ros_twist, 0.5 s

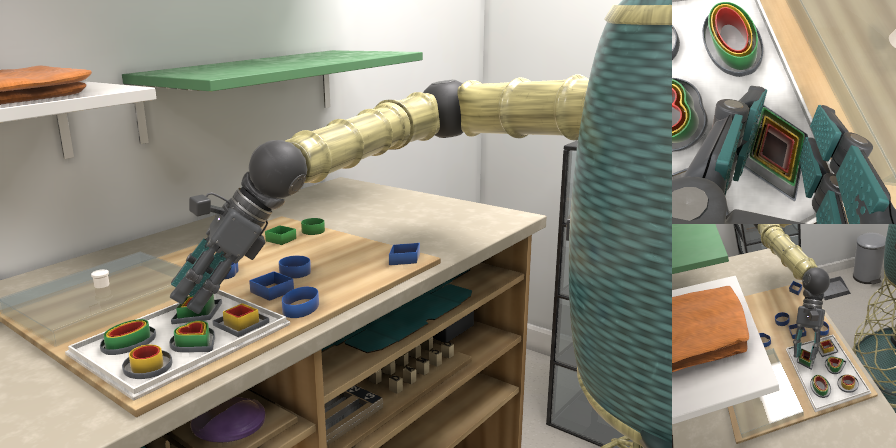R 734 128 60, 48 42 -77, 66 -75 0, 41. Camera 47 834 469, 49 -82 -31, -86 -50 -4

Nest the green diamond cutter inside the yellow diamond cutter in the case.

twist: {linear: {x: 0.000, y: 0.000, z: 0.000}, angular: {x: 0.00, y: 0.00, z: 0.00}}
gripper: {position: 0.058}
